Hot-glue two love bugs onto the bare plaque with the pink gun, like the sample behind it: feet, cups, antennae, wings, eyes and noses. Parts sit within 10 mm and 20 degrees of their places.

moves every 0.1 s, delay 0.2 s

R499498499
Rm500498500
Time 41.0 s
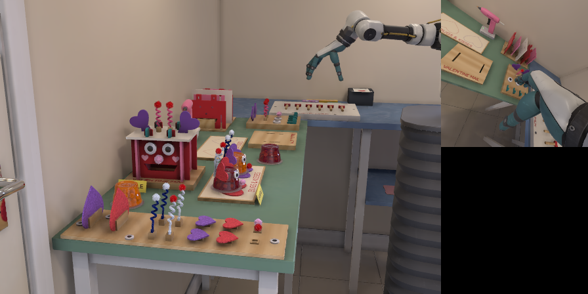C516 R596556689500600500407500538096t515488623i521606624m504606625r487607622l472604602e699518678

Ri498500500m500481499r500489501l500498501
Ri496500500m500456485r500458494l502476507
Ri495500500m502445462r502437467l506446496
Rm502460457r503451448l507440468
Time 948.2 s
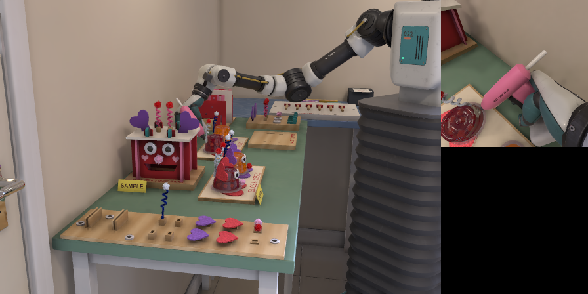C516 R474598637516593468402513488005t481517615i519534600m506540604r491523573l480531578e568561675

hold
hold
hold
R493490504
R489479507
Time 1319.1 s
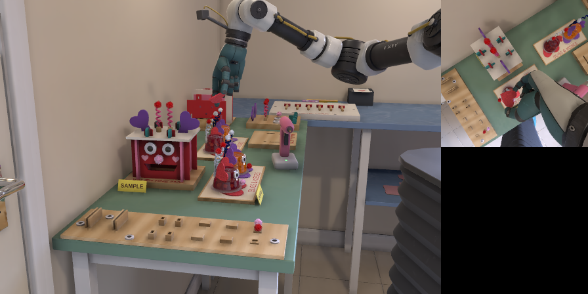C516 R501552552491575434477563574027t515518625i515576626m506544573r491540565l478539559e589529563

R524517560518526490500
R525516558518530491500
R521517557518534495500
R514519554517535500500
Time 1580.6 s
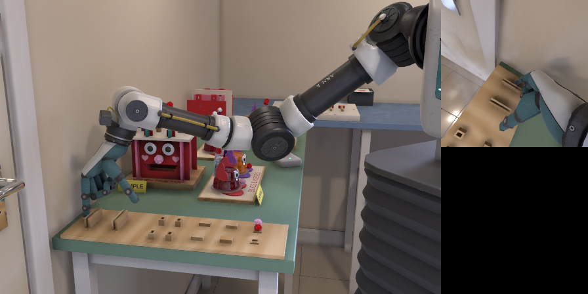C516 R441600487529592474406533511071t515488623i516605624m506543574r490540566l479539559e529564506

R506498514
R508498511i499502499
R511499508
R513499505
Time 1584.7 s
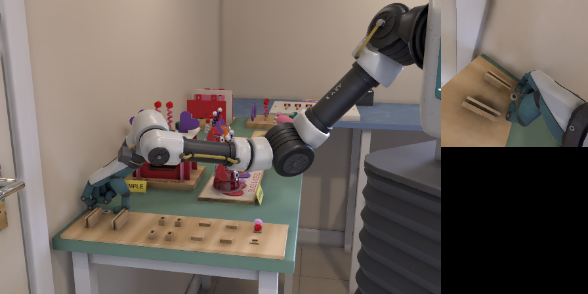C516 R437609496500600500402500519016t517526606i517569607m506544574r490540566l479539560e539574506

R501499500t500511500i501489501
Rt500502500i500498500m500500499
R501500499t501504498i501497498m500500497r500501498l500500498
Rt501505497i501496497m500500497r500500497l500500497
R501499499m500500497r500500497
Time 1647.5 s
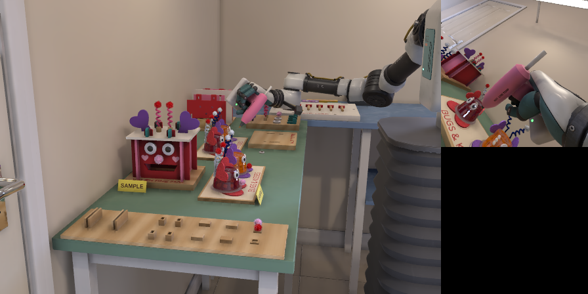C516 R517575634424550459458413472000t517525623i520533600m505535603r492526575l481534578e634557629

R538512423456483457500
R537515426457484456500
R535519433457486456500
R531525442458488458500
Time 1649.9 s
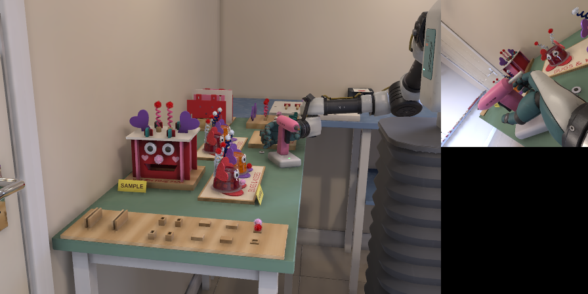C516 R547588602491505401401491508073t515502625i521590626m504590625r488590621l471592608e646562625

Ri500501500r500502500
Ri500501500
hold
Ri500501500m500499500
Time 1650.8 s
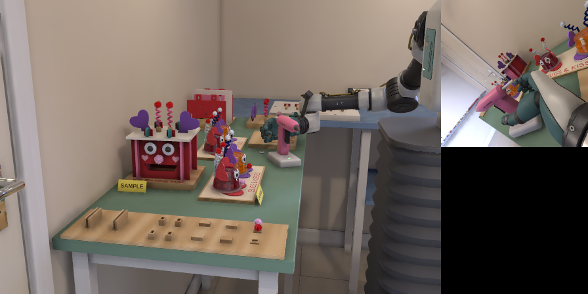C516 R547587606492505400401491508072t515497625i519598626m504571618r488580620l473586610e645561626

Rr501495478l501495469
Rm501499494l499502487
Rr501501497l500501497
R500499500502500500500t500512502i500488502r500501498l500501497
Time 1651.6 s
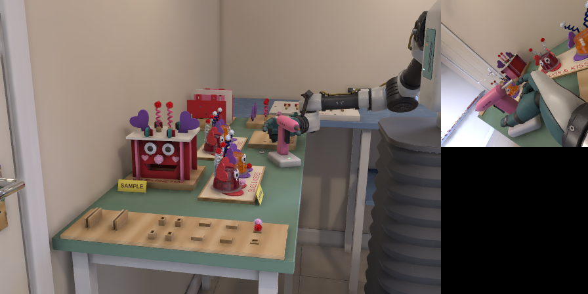C516 R546588607493514401401490506050t515501624i515589623m506543574r490541567l478539560e644560627

R485512515544491504500t501510486i501490490
R485513515546491504500t501511489i501491496
R486515514547491504500t500505496i500500499
R486516514546492505500t500508497i501493498m500500498r500500498l500500499
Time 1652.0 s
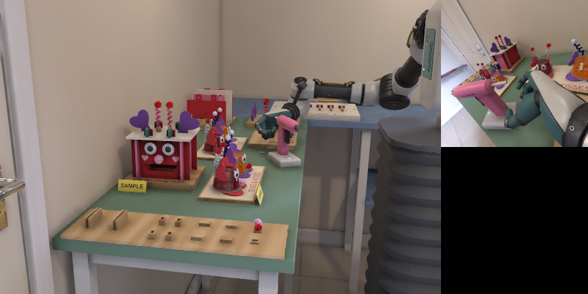C516 R542593612500554416401487491031t516514611i516576608m506543574r490541566l479539560e639559628

R488516514545493505500t500504499i500497500m500501500r500500499l500499500
R489516513541494505500m500500501l501500500
R492515511536496504500m500500501r500500501l500500501
R495516508529497503500t500501500i500497500l500501500
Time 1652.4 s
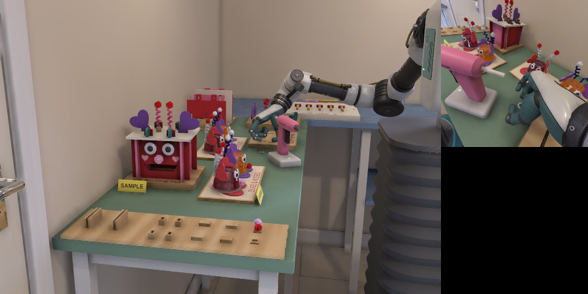C516 R536602620502594467404493472018t516523606i517569607m506544574r490540565l479539559e633567621

R498515505517499502500t501509497i502489496m500500497r500500498l500500498
R500514501t501500500i500499500m499500500r500499500l501500500
R500510500502500500500t500499501i499504501m500500501
R500507499t500496502r500500501l500500501
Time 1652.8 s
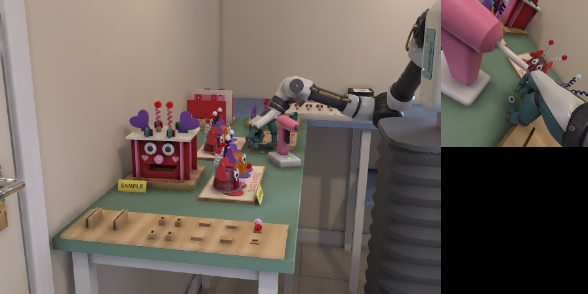C516 R534609624499600499405499468010t517528605i518563605m506544573r490540565l479539559e632574613

R500503499
hold
hold
R500500499t501507500i501493501
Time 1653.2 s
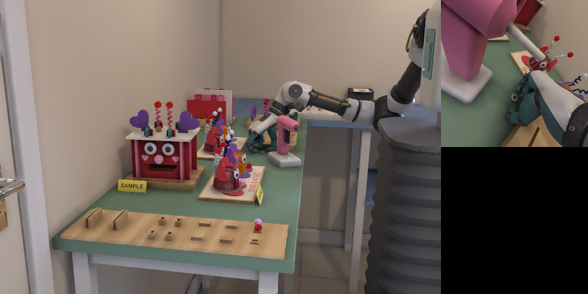C516 R534611625499600500405499467017t517524606i517569607m506543574r490540566l479539560e632575612

Rt500512500i501489501
Ri501490500
R501501500t500499499i500500499
Rt501500498i501499498m500500498r500500498l500500498
Rm500500497r500500497l501500497
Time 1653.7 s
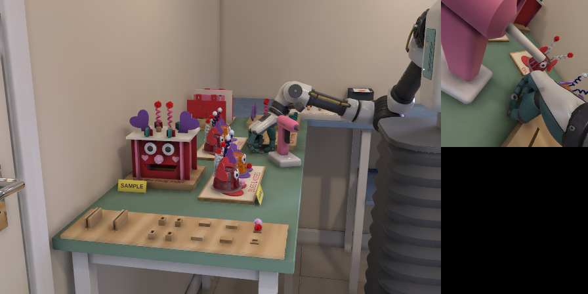C516 R533611624499600500405499467005t517532607i518561608m506543574r490540566l478539560e631575612

Ri500497499m500500497r500500497
Rt500502500i500497500m500500497r500500497l501501497
Ri500497500m500500497
R501498499m500500497r500501498
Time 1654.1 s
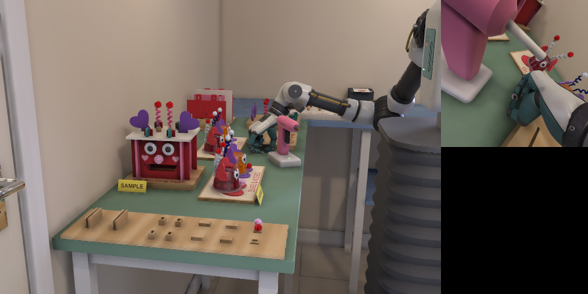C516 R534612625499600500405499467006t518532605i519561606m506544572r490540563l479539557e631575612

R501491499t500502499i500496499l500500499
R499482499502497502500t500503499r500501499
R493474502510484510500i501495499m500500499r500501498l500500499
R487473505521468518500t500505498i501495498m500501498l500501498
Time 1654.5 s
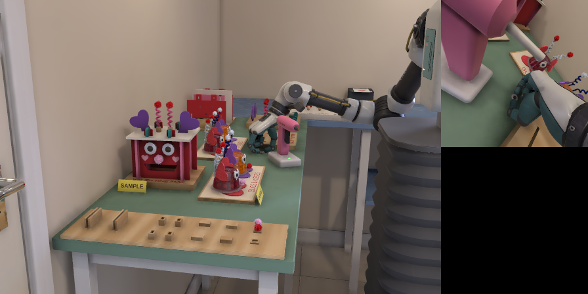C516 R534611625499600500405499467005t518532606i518561607m507544568r490541561l479540555e632575612

R482476512533459523500m500500497r500501498
R480481519540458524500i501495497m500500497r500501498l500501498
R479486524546461523500t501506497i501494497m500500497r500501498l500501498
R478490527549465521500m500501498r500501498
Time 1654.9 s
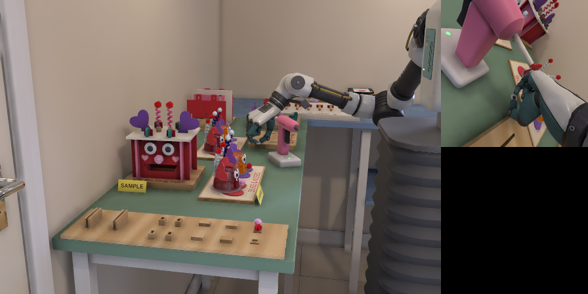C516 R528601629472593524427495432005t517532606i518560608m507544565r490542559l478541553e632571616

R477494528552470519500
R474498528553474517500t500505497
R472501524551480511500t500505498i501495498
R471503520546486505500t500505497
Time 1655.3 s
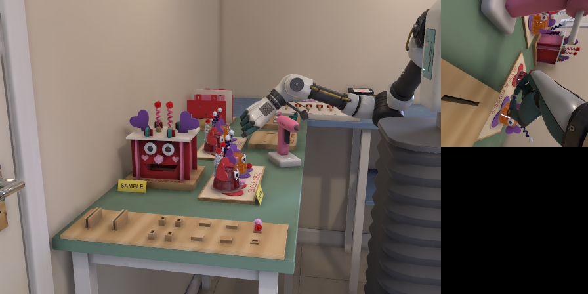C516 R519597639438561549457525413005t518532607i518560608m507545563r490543557l478542551e632573615

R477502513530493502500t500506497i501494497
R486502507
R495500503504500500500t501506497
hold
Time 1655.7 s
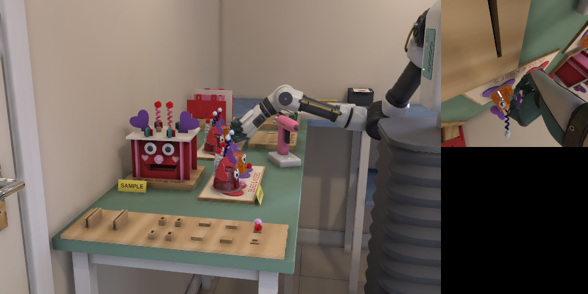C516 R508597648422522558469567432005t517532606i518560608m507545563r490543556l478542551e623579605

Rt501505497
Rt500503498i501496498
Ri501497499m500500501r499500501l501499501
R499499499t500502499m500499503r500499502l501499502
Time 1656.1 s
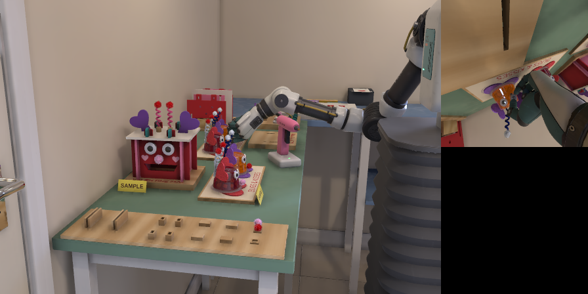C516 R506597649421520559469569435005t518532606i518560608m507545563r490543556l478542551e621579604

R498500501m500499504r500499503
R497500501l500499502
R497499501
R498498500
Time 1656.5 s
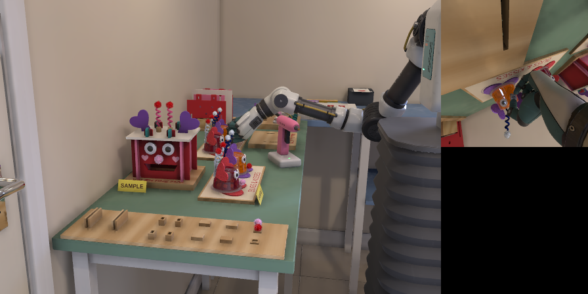C516 R506597649422520559469569435005t518532606i519560608m507544566r490542559l479541553e620579603

hold
hold
Ri500498499m500500501r500500501l501500501
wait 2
Rm500500501
hold
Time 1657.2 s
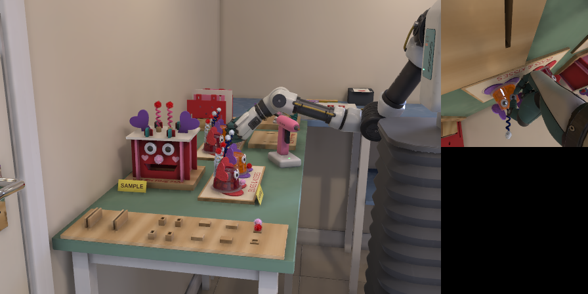C516 R505597649422520559469569435005t518532607i518560608m506544568r490542561l479540555e620579603

hold
Rt500501499r500499501
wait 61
R501498499
hold
R501498498
hold
hold
hold
hold
hold
hold
hold
hold
hold
R502498498
hold
hold
hold
hold
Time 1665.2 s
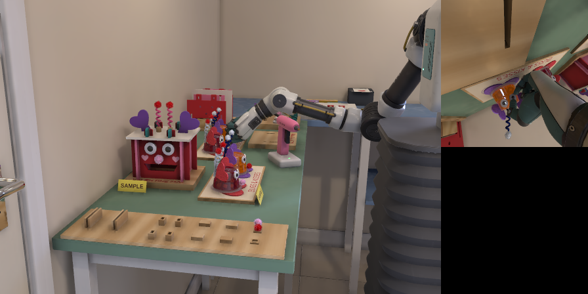C516 R505597649422520559469569435005t518532607i518560608m507544569r490541561l479540555e620579603

hold
Ri500499499
Rt500501500i500499500
Rt500498500i500502500
Rt500496500i500504500
Rt500495500i500505500
Rt500497500i499504500m500500503r500500502l500500502
Rm500500504l500499502
Rm500500504r500499503l500499503
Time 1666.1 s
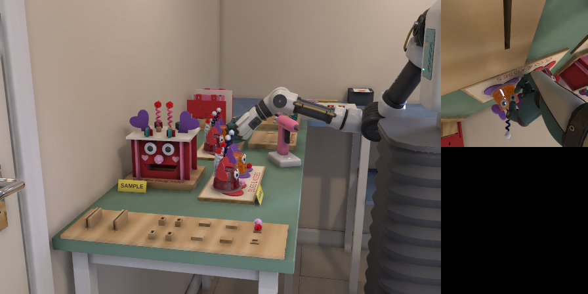C516 R505598649422520559469569435011t518528607i518564608m507544569r490541561l479540555e620579603

Ri500501500r500500502l500500502
Rm500500502r500500502l500500502
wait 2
R502497498
R507494494
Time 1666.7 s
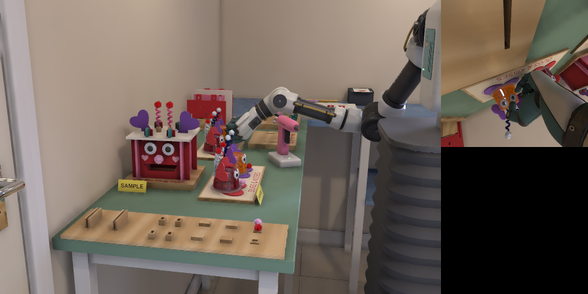C516 R505597649422520559469569435013t518527607i518566608m507544574r490540565l479539559e620579603

R513489490
R519482485
R522475483
R520469484
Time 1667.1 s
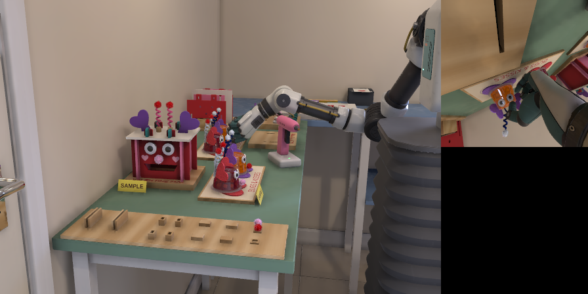C516 R508595647422520559469569435013t518527607i518566608m507544574r490540566l479539559e623579604

R516467487
R511471491
R507479494
R503488496
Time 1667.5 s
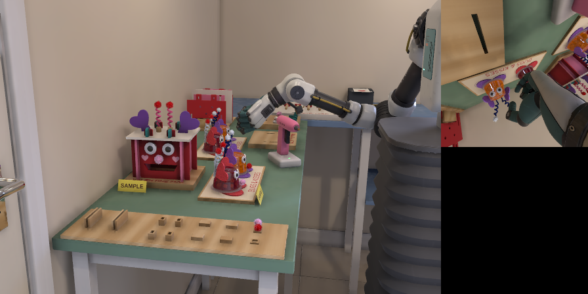C516 R516583641422520559469569435013t518527607i518566608m507544574r490540566l479539559e632578609

R501495498
hold
hold
Ri500500501
Rt500497506i498505508
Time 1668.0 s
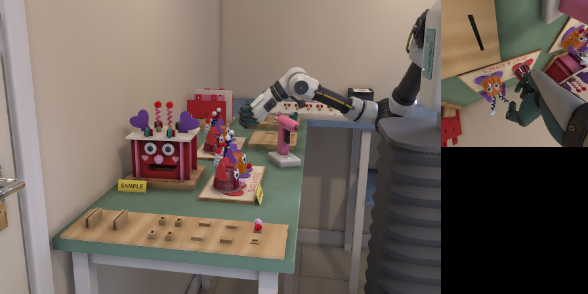C516 R516581641422520559469569435013t518527607i518566608m507544574r490540566l479539559e632577610

Rt500485515i497519516
Rt502471516i498532514
Rt499468510i500531506
Rt498476502
Rt497489499
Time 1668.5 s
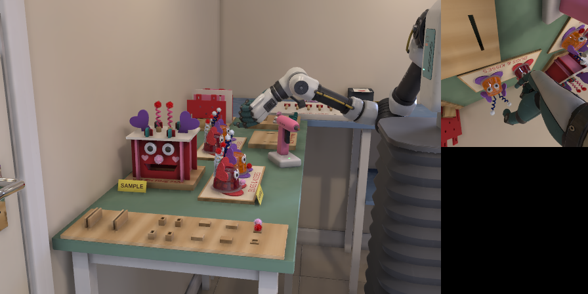C516 R516581641422520559469569435048t519505624i514594625m507544574r490540566l479539559e633577610

Rt498496499
hold
R501497498498501500500t500509501i500493502
R504493496492504499500t500511501i500489501
R508488494485508499500t500514501i500488501
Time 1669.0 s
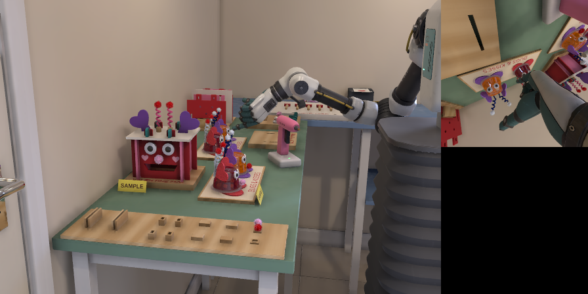C516 R517581641422521559469569434068t515491624i515604624m507544574r490540566l479539559e633577610

R512482491477512498500t500512500i500489500
R515480486471515498500t500512500i500488500
R515478481468516496500t500512500i500488500
R515479476466516496500t500512500i500489500
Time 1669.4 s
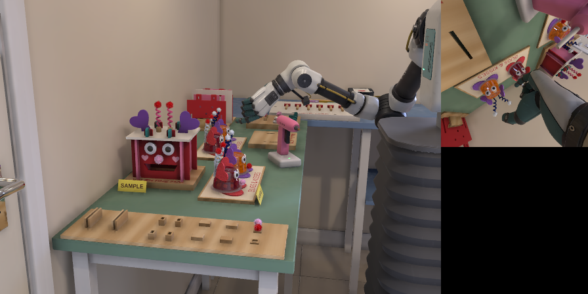C516 R521576638431538561460550423043t516508625i515587626m507544574r490540566l479539559e634572616

R514479472466516495500t500510500i500488500
R514481470466517494500t500509500i500488500
R513482469467518493500t500508500i500495500
R512483470468518494500t500503500i500496500
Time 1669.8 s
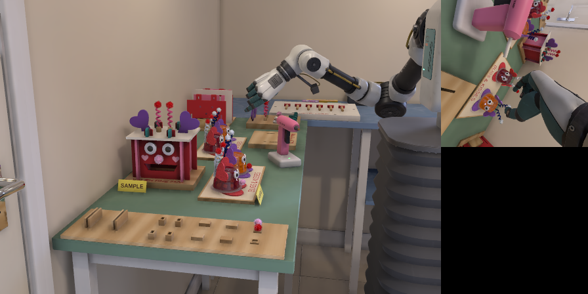C516 R526571630444564553447522418024t515519625i515574626m507544574r490540566l479539559e636566623

R511485473471519494500i500499500
R510488479475518494500t500507498i501490498m500500499
R507492485481515495500t500502499i500497499m499500500
R504495491488510497500t500508498i500492498m500500498r500500499l500500499
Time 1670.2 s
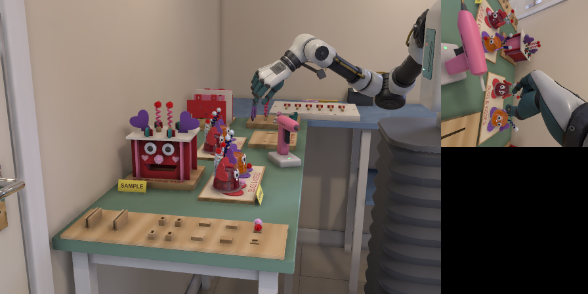C516 R532566619461586534429496430017t515524625i516568626m507544574r490540566l479539559e637559628

R501497494494505499500t499498501i499504501m500500501r500500501l500500501
Rm500500501l500500501
hold
hold
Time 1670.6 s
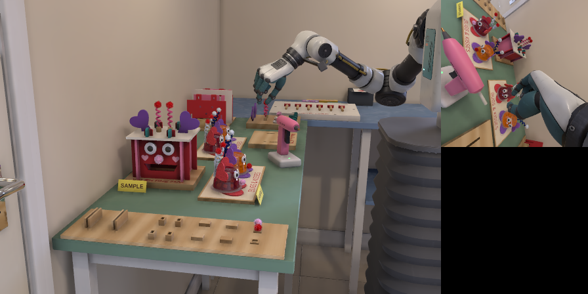C516 R534565615468592525421489440012t515528624i515566625m506544574r490540566l478539560e638557630

hold
hold
R499499499
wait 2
R499499498
hold
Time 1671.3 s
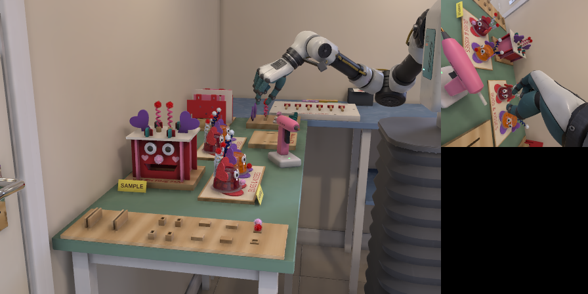C516 R533565615468591525421489440014t515526625i515567625m506544575r490540566l478539560e637557629

hold
B500501500
B499506503
B499515508
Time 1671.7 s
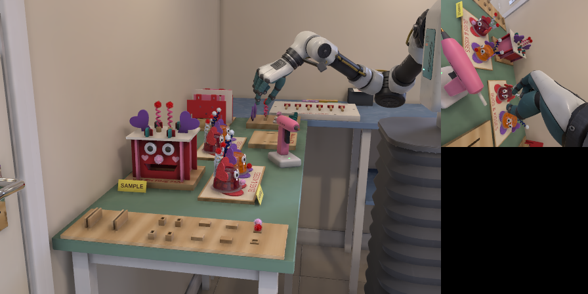C516 R533565615468591525421489440014t515526625i515567625m506544575r490540566l478539560e637558629

B498526513
B497535517
B495544521
B495551525
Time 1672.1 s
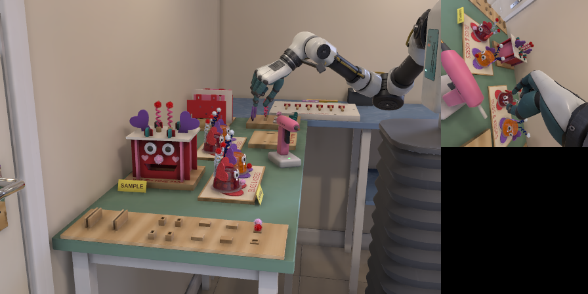C516 R530566606467592524423489438014t515526625i515567625m506544575r490540566l478539560e634558623

B494558528
B493562530
B493566532
B492568534
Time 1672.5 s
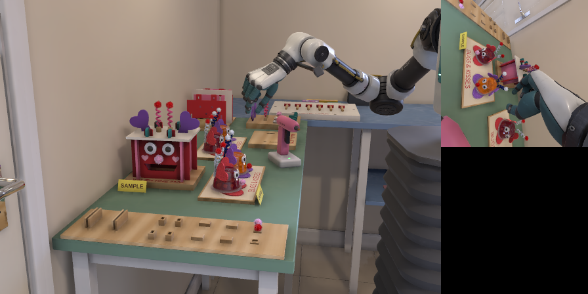C516 R523565576466591522427489432014t515526625i515567625m506544575r490540566l478539560e625558602

B492569535
B492569535
B493567533
B493563531
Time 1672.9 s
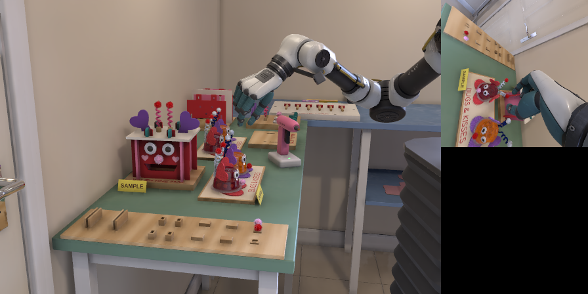C516 R515565532464591518435489425014t515526625i515567625m506544575r490540566l478539560e614558566

B494557528
B495551525
B495544521
B496535517
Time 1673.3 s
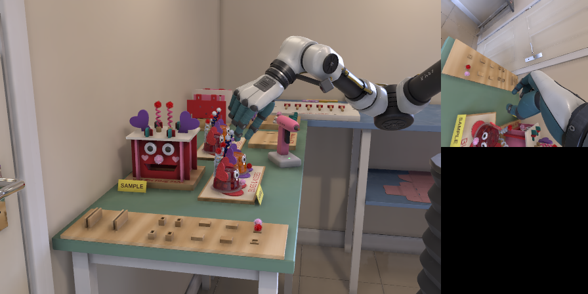C516 R513565501462591515441489420014t515526625i515567625m506544575r490540566l478539560e610557546

B497526513
B499516508
hold
hold
